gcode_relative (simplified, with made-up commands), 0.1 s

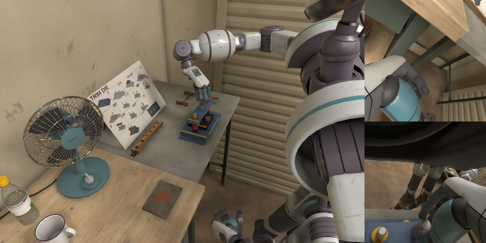R 458 -389 1028, -4 2 -100, -78 62 4, 21, tips 21 36 153, 34 78 154, 9 77 154. L 221 25 778, -20 -90 -39, -87 -2 49, 40, tips 21 -27 153, 30 -88 155, 6 -88 154. Base. Camera 211 596 1695, 26 -74 -62, -95 -31 -4

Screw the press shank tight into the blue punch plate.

T1 G91 G1 X-0.3 Y-0.3 Z0.0 A0.0 B-0.1 C-11.4 S4.3
T1 M100 (thumb) 0.5 4.6 -1.0
T1 M100 (index) -0.9 -1.5 -0.9
T1 M100 (middle) 0.0 -1.6 -1.3
